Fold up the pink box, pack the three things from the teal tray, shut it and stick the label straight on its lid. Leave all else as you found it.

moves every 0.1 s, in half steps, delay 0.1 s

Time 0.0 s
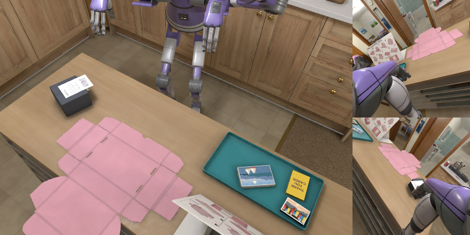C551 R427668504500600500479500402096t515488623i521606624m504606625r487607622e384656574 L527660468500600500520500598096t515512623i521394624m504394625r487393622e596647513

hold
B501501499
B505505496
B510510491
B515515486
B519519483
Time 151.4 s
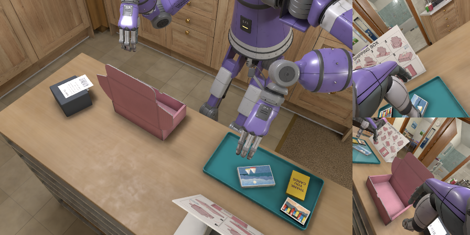C551 R459662464499599489489489401036t515521624i521573625m504572625r487573621e479675533 L552678368496600498547504588092t515507625i521400625m504400626r487399622e641622395

L522522470501462496500
L523522468501462498500e482500491
L522522470503462499500
L523524468503462499500
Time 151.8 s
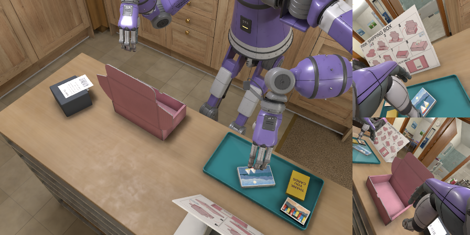C551 R459662464498599490489489401036t515521624i521573625m504572625r487573621e479675533 L557683362498600499521502598092t515507625i521400625m504400626r487399622e638623394

L522536472501464496500
L518548475501470498500
L512550485501482498500
L504544495
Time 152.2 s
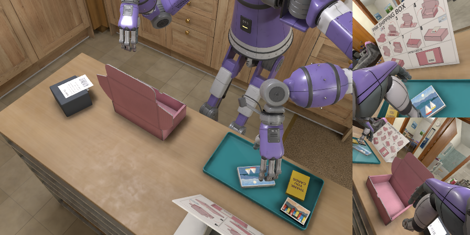C551 R459662464498599490489489401036t515521624i521573625m504572625r487573621e479675533 L561690356500600500495500600092t515507625i521400625m504400626r487399622e634625392

L500526500
L499512502
hold
hold
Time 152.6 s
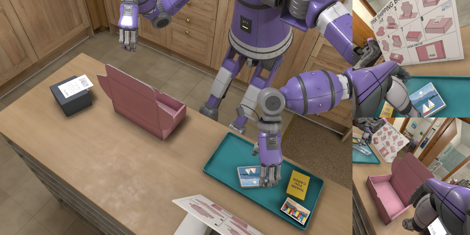C551 R459662464498599489489489401036t515521624i521573625m504572625r487573621e479675533 L562696355500600500492500600092t515507625i521400625m504400626r487399622e632627391

L500498500
hold
hold
L500498500
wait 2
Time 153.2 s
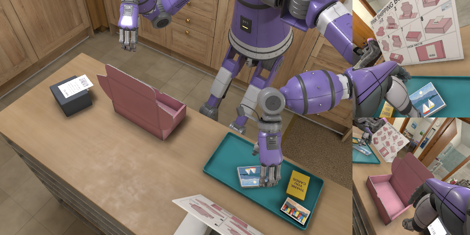C551 R459662464499599489489489401036t515521624i521573625m504572625r487573621e479675533 L562696355500600500493500600092t515507625i521400625m504400626r487399622e632627391

hold
L502522501t500499500i500501500r500503500
L501546503t500495501i500504501m500501500
L501558503t500499500i500502500r500502500
L499554502t500498501i500502501r500501500
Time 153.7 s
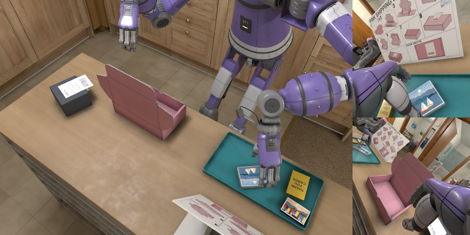C551 R459662464498599489489489401036t515521624i521573625m504572625r487573621e479675533 L562700356500600500493500600089t515505625i521401626m504400626r487401622e632629391

L499544502t500492501i500504501m500502500
L500530500t500501500i500499500m500499500
L502518501t500496500i500502500m500501500
Lt500491501i500505500m500503500
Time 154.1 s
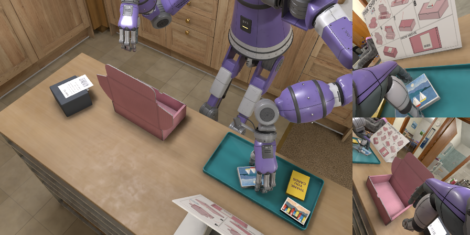C551 R459662464498599489489489401036t515521624i521573625m504572625r487573621e479675533 L562710356500600500493500600082t515500626i521405627m504401626r487402622e629632391

Lt500485501i500508501m500505500
Lt500506498i500497499m500501500r500502500
Lt500505498i500500499m500505500r500508500
Lt500512498i500494499m500510500r500512500
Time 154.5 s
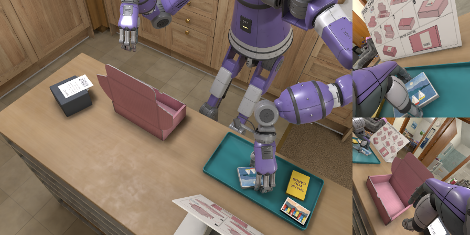C551 R459662464498599489489489401036t515521624i521573625m504572625r487573621e479675533 L562711356500600500493500600072t515493626i521408627m504404626r487403622e629633391

Lm500511499r500511500
Lt500495500i500502500m500499500r500501500
Lt501485501i500509500m500496500
Lt500497500i500503500m500504500r500502500
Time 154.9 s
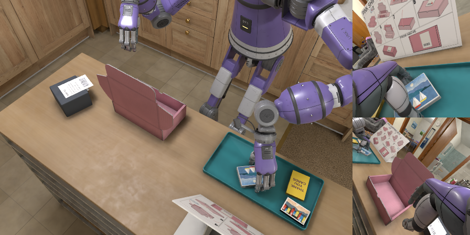C551 R459662464499599490489489401036t515521624i521573625m504572625r487573621e479675533 L562711356500600500493500600079t515503625i521404626m504413625r487414622e629633391

Lt500497500i500504500m500505500
Lt500504499i500498500m500505500
Lt500495500i500501500m500498500r500501500
Lt500487500i500504500m500499500
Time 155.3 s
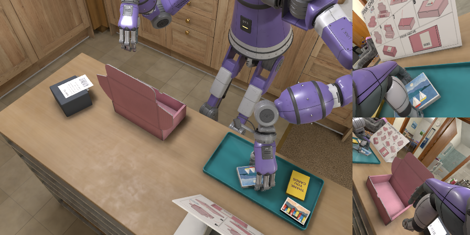C551 R459662464498599490489489401036t515521624i521573625m504572625r487573621e479675533 L562711356500600500493500600070t515497625i521410626m504414625r487415622e629633391

Lt500482500i500509500m500503499r500502500
Lt500485500
Lt500485499i500509500m500508499
Lt500484499
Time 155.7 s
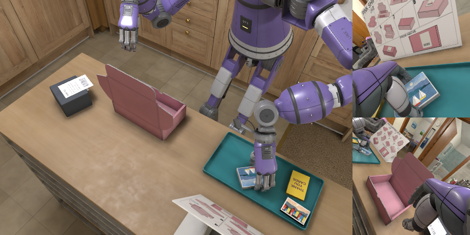C551 R459662464498599489489489401036t515521624i521573625m504572625r487573621e479675533 L562711356500600500493500600065t516493625i521412626m504413625r487414622e629633391

hold
Lt499484499
hold
hold
L498500499
L498502499
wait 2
L500466500e509480499
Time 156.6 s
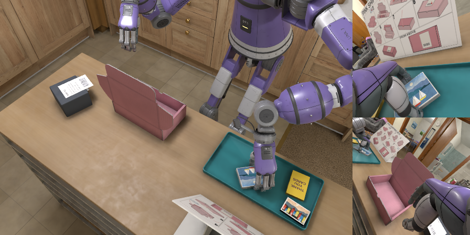C551 R459662464498599489489489401036t515521624i521573625m504572625r487573621e479675533 L562711356500600500493500600065t516493625i521413626m504414625r487414622e629633391

L499430502500502500500
L487406512500504500500
L474412529500508500500
L450434547500516500500
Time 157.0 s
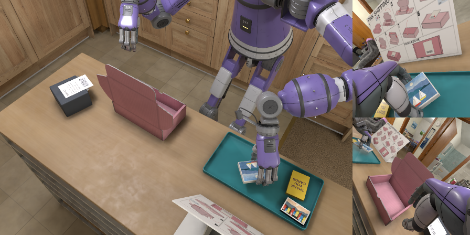C551 R459662464498599489489489401036t515521624i521573625m504572625r487573621e479675533 L561699357500600500494500600065t516493625i521413626m504414625r487414622e631628391

L432464566500522500500
L419482576500524500500e443504480
L418490578500524500500e433504480
L418492578500526500500
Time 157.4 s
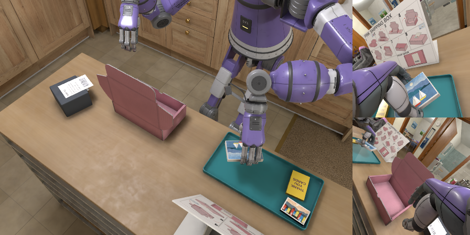C551 R459662464498599490489489401036t515521624i521573625m504572625r487573621e479675533 L548689369500600499508501600065t516493625i521413626m504414625r487414622e625627389

L418492580503526499500
L417492577503524499500
L414494574500522500500e408510494
L413496569499520502500e406506500
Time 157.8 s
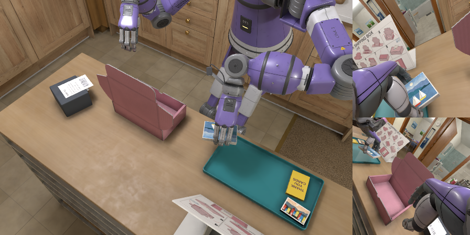C551 R459662464498599490489489401036t515521624i521573625m504572625r487573621e479675533 L531687386500600500526500597065t516493625i521413626m504414625r487414622e608630386

L409496568500520500500e401508507
L408498567502518501500e401510513
L407498563502516501500e402508520
L404500564499516502500e401508528
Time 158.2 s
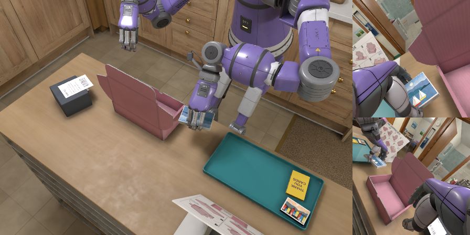C551 R459662464498599490489489401036t515521624i521573625m504572625r487573621e479675533 L512687400500600500539500592065t516493625i521413626m504414625r487414622e588632387

L405500562499516502500e405506534
L407500563500514500500e408504539
L407500563500514500500e412504545
L405506562499516502500e416506551
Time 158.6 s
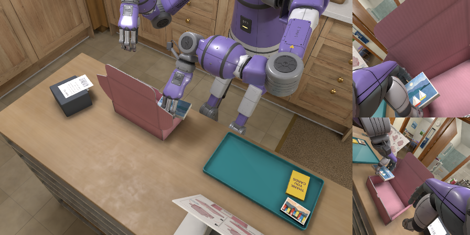C551 R459662464498599490489490401036t515521624i521573625m504572625r487573621e479675533 L492687413501600500549500587065t516493625i521413626m504414625r487414622e568633393

L411520558501514503500e426510553
L436554537502510501500e448526544
L459584518499506502500e471542536
L482590502499502502500e491546524
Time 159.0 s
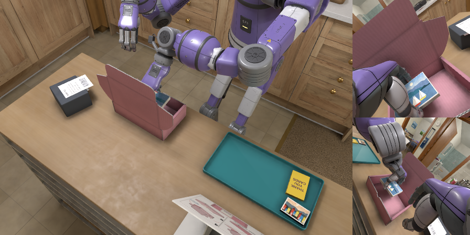C551 R459662464498599490489489401036t515521624i521573625m504572625r487573621e479675533 L474692425501600501557499582065t516493625i521413626m504414625r487414622e552635404

L494580498e500540517
L500562496
L501544498
L501520498t498484499r501504500
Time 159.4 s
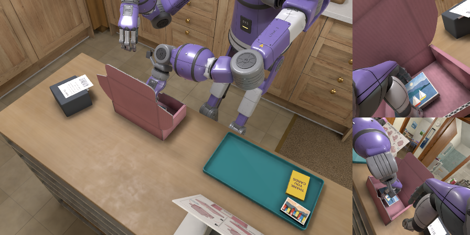C551 R459662464498599490489489401036t515521624i521573625m504572625r487573621e479675533 L472708425500600500558500582065t516493625i521413626m504414625r487414622e551644409

hold
L501500498
hold
hold
